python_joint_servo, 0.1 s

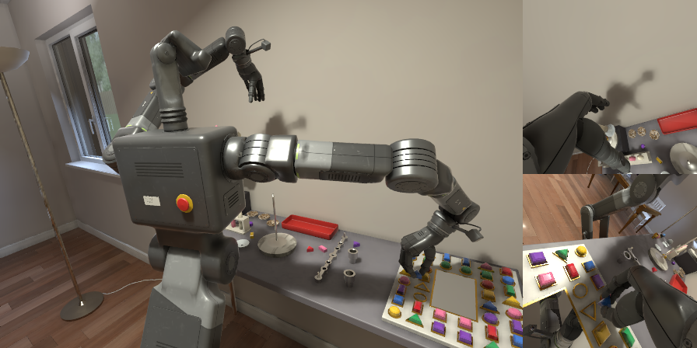R joints 44 87 -85 61 134 -83 -148, 190 -613 63, 1 -1 -100, -27 96 -1, 9, tips 14 32 124, 24 57 125, 6 55 126, -10 43 56, -22 42 51. L joints 128 4 -77 75 88 -103 72, 419 -66 591, 0 0 -100, -100 0 0, 96, tips 15 12 123, 21 -106 124, 4 -106 125, -13 -107 122, -28 -104 102. Torso joints 376. Base. Camera -577 -461 608, 89 36 -29, 35 -93 -9
right.servo_j([0.762, 1.527, -1.480, 1.057, 2.343, -1.455, -2.589])
right.gripper.move(0.009)
right.move_thumb(0.014, 0.032, 0.124)
right.move_index(0.024, 0.057, 0.125)
right.move_middle(0.006, 0.055, 0.126)
right.move_ring(-0.010, 0.043, 0.056)
right.move_little(-0.022, 0.042, 0.051)
left.servo_j([2.238, 0.069, -1.336, 1.318, 1.531, -1.803, 1.248])
left.gripper.move(0.096)
left.move_thumb(0.015, 0.012, 0.123)
left.move_index(0.021, -0.106, 0.124)
left.move_middle(0.004, -0.106, 0.125)
left.move_ring(-0.013, -0.107, 0.122)
left.move_little(-0.028, -0.104, 0.102)
torso.move(0.376)
base.move(0.000, 0.000, 0.000)

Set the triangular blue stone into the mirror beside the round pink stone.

right.servo_j([0.736, 1.494, -1.492, 0.960, 2.374, -1.473, -2.648])
right.gripper.move(0.000)
right.move_thumb(0.015, 0.043, 0.121)
right.move_index(0.022, 0.050, 0.123)
right.move_middle(0.006, 0.052, 0.124)
right.move_little(-0.021, 0.041, 0.051)
